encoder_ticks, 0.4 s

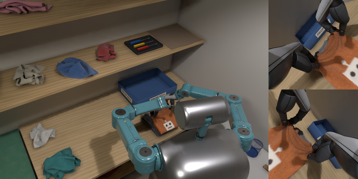R joints 86 32 -88 82 72 -53 19, 588 -111 127, -6 -3 -100, 82 57 -6, 2, tips 14 34 125, 22 52 126, 1 51 126. L joints 88 14 -93 90 49 -81 88, 538 15 127, -6 -2 -100, -99 -11 6, 1, tips 17 -38 124, 17 -55 124, 6 -51 125. Torso joints 339. Base. Camera -502 477 1311, 73 -22 -65, -26 -97 4
3026,2409,1046,2983,2869,1440,2268,2,14,34,125,22,52,126,1,51,126,3050,2206,988,3073,2607,1121,3045,1,17,-38,124,17,-55,124,6,-51,125,339,0,0,2048

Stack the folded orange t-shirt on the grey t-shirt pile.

3005,2361,1048,2892,2889,1455,2216,0,20,72,107,18,25,112,5,38,119,3025,2205,985,3019,2599,1166,3013,0,20,-71,107,20,-38,116,5,-41,119,339,0,0,2048
